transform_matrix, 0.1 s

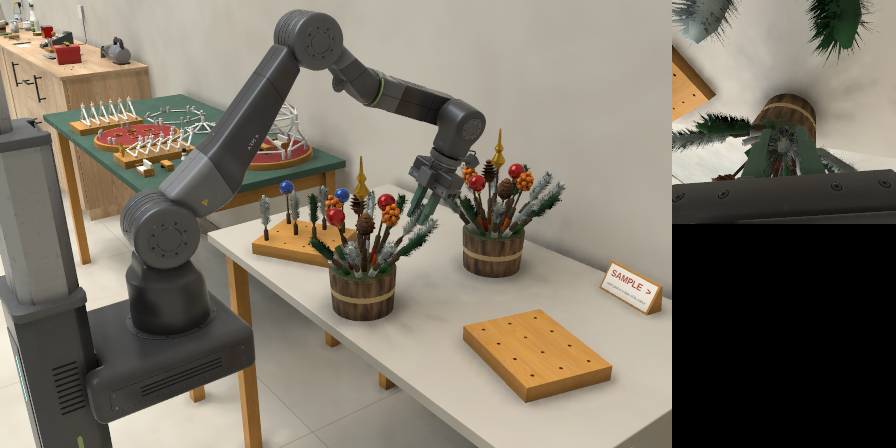R 608 -75 194, -31 23 -92, 5 -97 -25, 25. Base. Camera -312 -1103 756, 52 76 -39, 82 -57 -3
matrix: 0.949 0.051 -0.312 0.608 0.126 -0.966 0.226 -0.075 -0.290 -0.254 -0.923 0.194; gripper: 0.025
base: 0.000 0.000 0.000

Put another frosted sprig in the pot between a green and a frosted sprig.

matrix: 0.947 0.050 -0.316 0.608 0.126 -0.966 0.226 -0.075 -0.294 -0.254 -0.921 0.193; gripper: 0.047
